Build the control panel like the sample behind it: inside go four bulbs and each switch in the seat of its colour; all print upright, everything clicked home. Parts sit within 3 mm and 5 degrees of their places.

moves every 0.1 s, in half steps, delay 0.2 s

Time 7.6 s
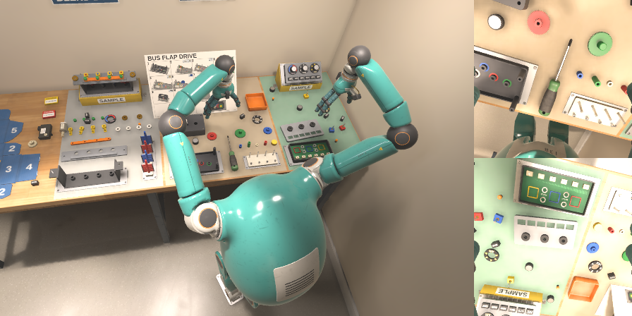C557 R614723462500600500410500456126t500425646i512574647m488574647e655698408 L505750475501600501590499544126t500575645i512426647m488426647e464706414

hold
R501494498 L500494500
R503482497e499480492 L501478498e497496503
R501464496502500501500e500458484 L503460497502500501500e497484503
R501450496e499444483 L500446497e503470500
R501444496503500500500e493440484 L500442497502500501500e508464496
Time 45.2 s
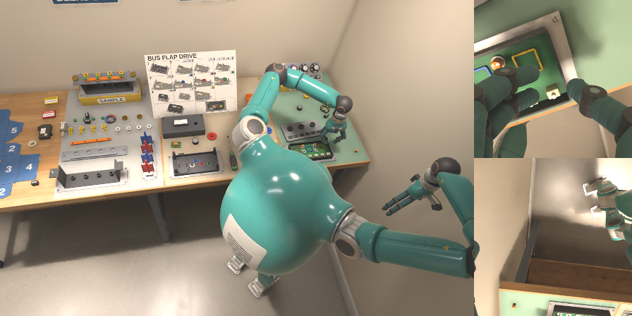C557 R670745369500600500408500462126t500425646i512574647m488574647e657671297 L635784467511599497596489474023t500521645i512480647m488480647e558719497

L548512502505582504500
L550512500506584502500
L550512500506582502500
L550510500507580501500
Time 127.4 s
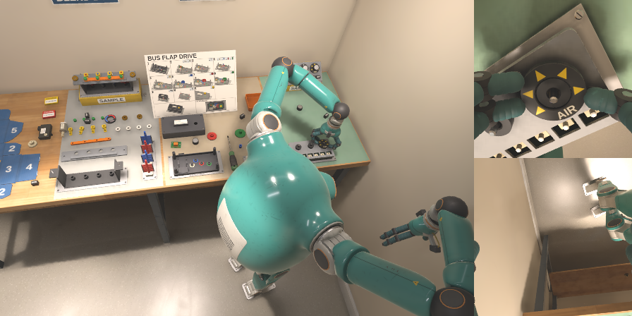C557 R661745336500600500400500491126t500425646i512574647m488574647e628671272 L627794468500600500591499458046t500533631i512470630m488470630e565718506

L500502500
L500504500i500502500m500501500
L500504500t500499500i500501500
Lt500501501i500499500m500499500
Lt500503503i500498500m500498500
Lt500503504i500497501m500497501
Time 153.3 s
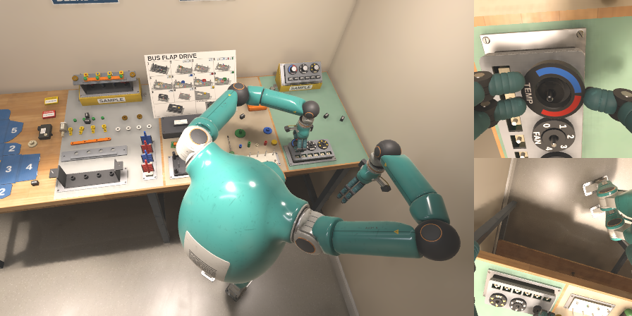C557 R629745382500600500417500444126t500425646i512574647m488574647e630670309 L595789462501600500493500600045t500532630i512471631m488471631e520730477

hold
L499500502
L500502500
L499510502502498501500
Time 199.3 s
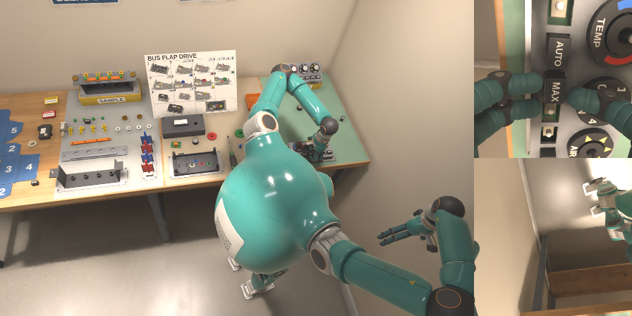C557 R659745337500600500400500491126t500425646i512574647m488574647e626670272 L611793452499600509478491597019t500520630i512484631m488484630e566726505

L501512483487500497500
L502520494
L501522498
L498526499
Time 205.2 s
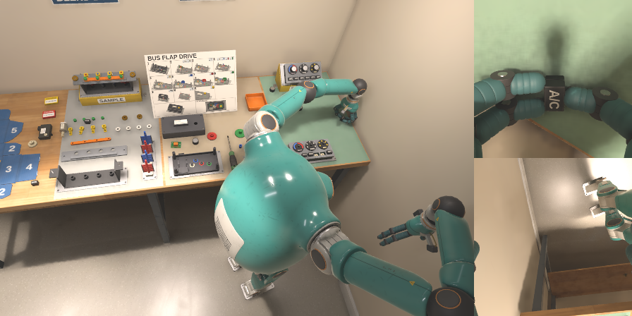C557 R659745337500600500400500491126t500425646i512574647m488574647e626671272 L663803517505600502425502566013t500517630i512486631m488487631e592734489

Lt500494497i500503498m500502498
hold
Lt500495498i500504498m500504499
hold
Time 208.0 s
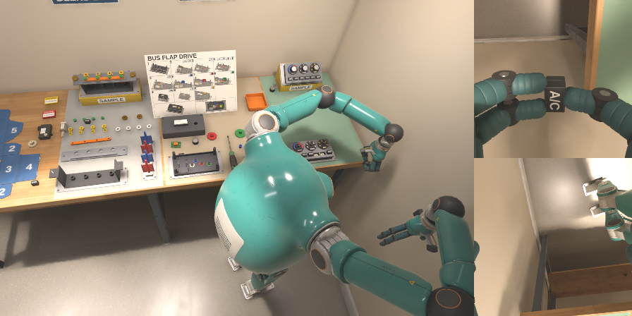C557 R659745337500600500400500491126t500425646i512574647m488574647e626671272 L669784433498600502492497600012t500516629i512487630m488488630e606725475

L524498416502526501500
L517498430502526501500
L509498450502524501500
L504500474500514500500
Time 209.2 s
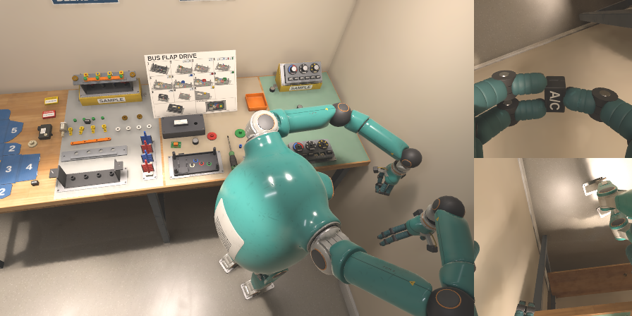C557 R659745337500600500400500490126t500425646i512574647m488574647e626671272 L675783408497600504520496598012t500516629i512487630m488488630e618724451

B462515556
B460516559
B463515554
B472511542
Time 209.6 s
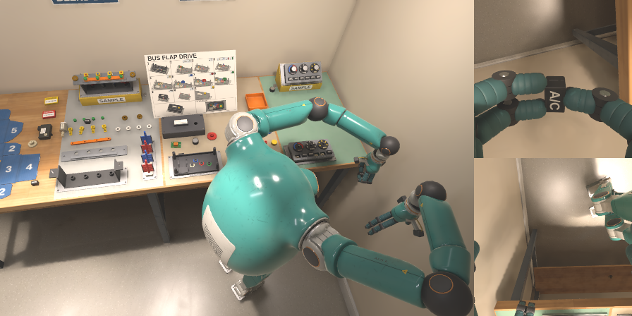C557 R648745350500600500403500477126t500425646i512574647m488574647e625671279 L654783423497600504506496600012t500516629i512487630m488488630e596724457

B484506525
B493504512
B491507516
B481515533
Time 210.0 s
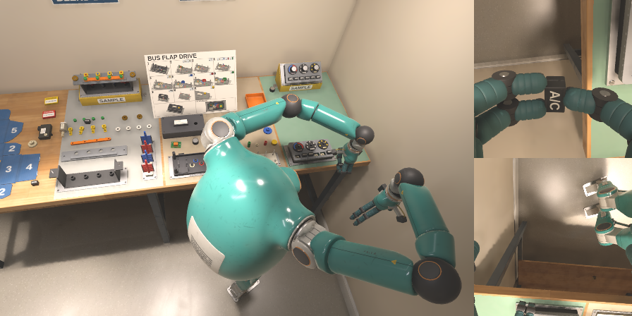C557 R638745358500600500406500466126t500425646i512574647m488574647e623670287 L636783431497600504495496600012t500516629i512487630m488488630e571724459

B471522550
B465526559
B465526558
B470522550
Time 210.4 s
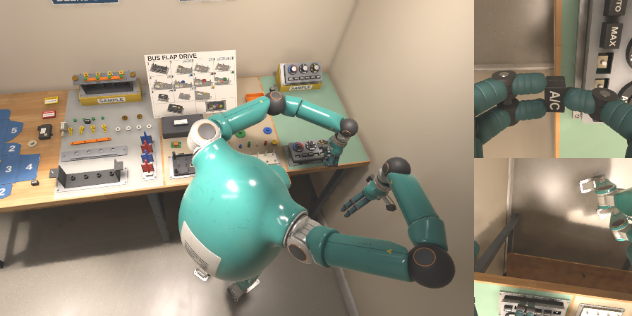C557 R628745369500600500410500456126t500425646i512574647m488574647e621671294 L618783442496600503484496599012t500516629i512487630m488488630e553724461

B479515535
B490507517
hold
hold
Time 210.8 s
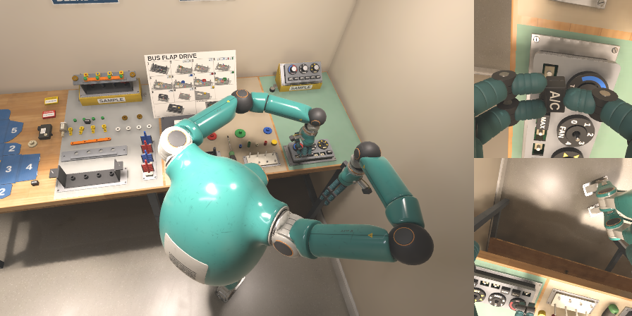C557 R612745380500600500417500444126t500425646i512574647m488574647e615670307 L592783450496600503471496596012t500516629i512487630m488488630e523724461

hold
hold
hold
hold
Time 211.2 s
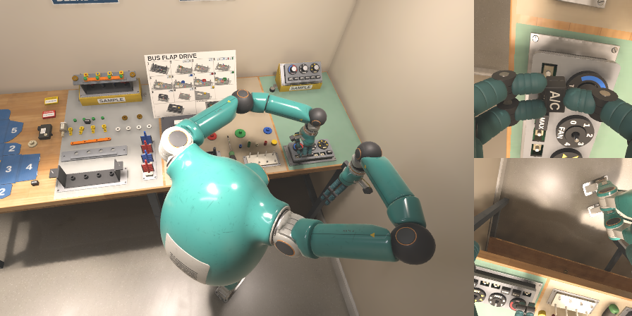C557 R613745380500600500417500444126t500425646i512574647m488574647e615671307 L594784450496600503471496596012t500516629i512487630m488488630e522724461

hold
L503514500500508500500
L503528497500516500500
L503534497500520500500
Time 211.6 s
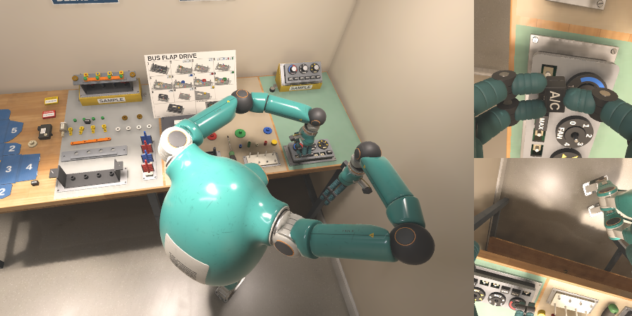C557 R613745380500600500417500444126t500425646i512574647m488574647e615671307 L594784450496600503472496596012t500516629i512487630m488488630e522724461

L503530497500520500500
L503518497
L501506498
hold
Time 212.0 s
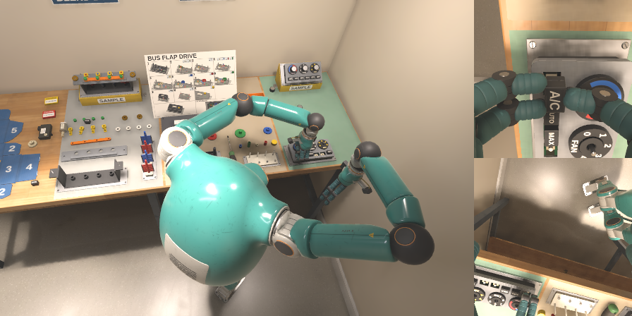C557 R613745380500600500417500444126t500425646i512574647m488574647e615671307 L594790450496600503485496599012t500516629i512487630m488488630e523727460

hold
L500512503504500501500
L502520501506502502500
L504518498
L507510495502500501500
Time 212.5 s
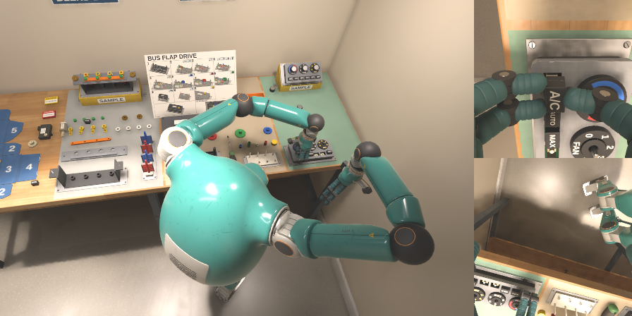C557 R613745380500600500417500444126t500425646i512574647m488574647e614671307 L594791450496600505486495599012t500516629i512487630m488488630e523728460

L507506495
L505506497501500498500
L503504500504500493500
L497504500505500488500t500496499i500505497m500503499
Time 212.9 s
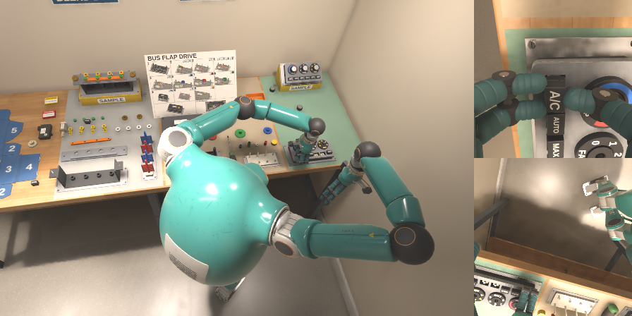C557 R613745380500600500417500444126t500425646i512574647m488574647e614671307 L595794449495600506486493599012t500516629i512487630m488488630e525729458

L496502502502500491500
L499502502
hold
hold
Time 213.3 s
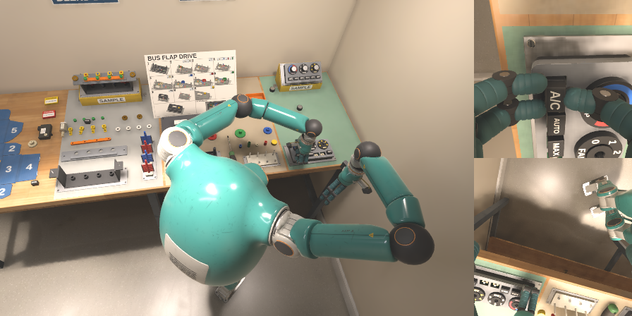C557 R613745380500600500417500444126t500425646i512574647m488574647e614671307 L595795449501600509486491599012t500517629i512488630m488488630e522729460

hold
hold
hold
L500498500
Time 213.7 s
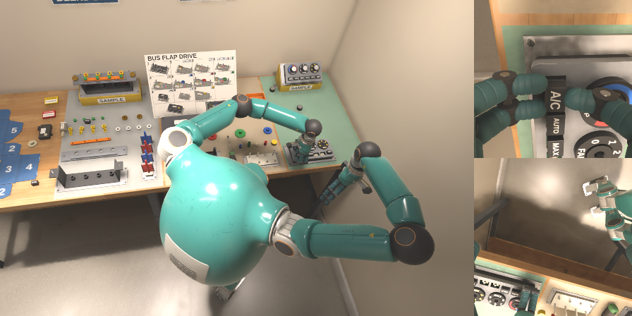C557 R613745380500600500417500444126t500425646i512574647m488574647e615671307 L595795449501600509486492599012t500517630i512488630m488488630e522729461

hold
hold
hold
Lt500497499i500502499m500502499
Lt500501500i500501500m500501500
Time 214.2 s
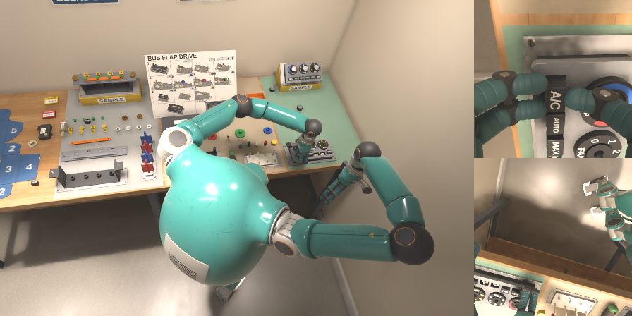C557 R613745380500600500417500444126t500425646i512574647m488574647e615671307 L595795449501600509486492599012t500517630i512488630m488488630e522729461

Lt500502500i500499500m500498500
Lt500503500i500497500m500497500
Lm500497500
hold
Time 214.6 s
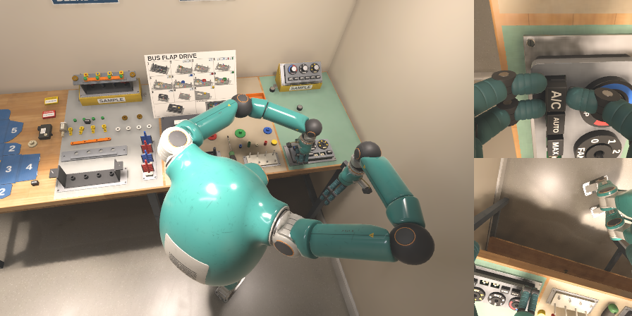C557 R613745380500600500417500444126t500425646i512574647m488574647e615671307 L595795449501600509486492599015t500519630i512487630m488487630e522729461

Lt500500499i500498500m500497500
Li500498500
L501494498498500499500t500499500
L501480496496500499500
L502480488492500501500
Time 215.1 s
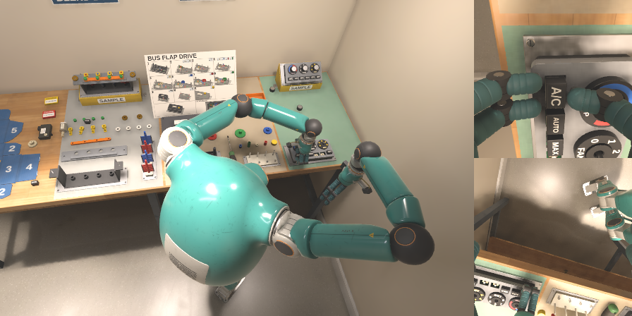C557 R613745380500600500417500444126t500425646i512574647m488574647e615671307 L595795449501600509486492599020t500520629i512483630m488483630e522729461

L503494481487500500500
L503510481487500500500
L502516491
L501518496
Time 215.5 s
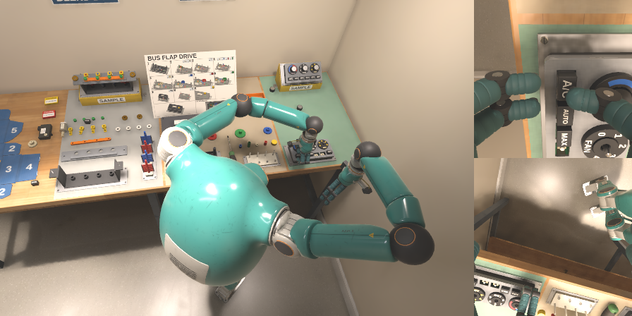C557 R613745380500600500417500444126t500425646i512574647m488574647e614671307 L596792446501600502486499599019t500519630i512483630m488483630e522729461

L500524497
L500530497
L500534497
L500534494t500502505
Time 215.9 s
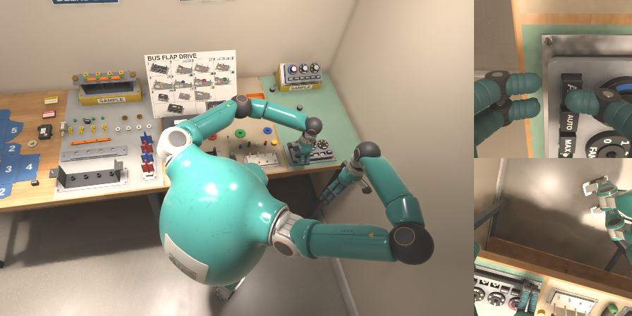C557 R613745380500600500417500444126t500425646i512574647m488574647e614670307 L596794446502600501485499599018t500518626i512483630m488483630e522730460

L499532492t500503508
Lt500504510
Lt500505511
Lt500505512
L501520490t500506512
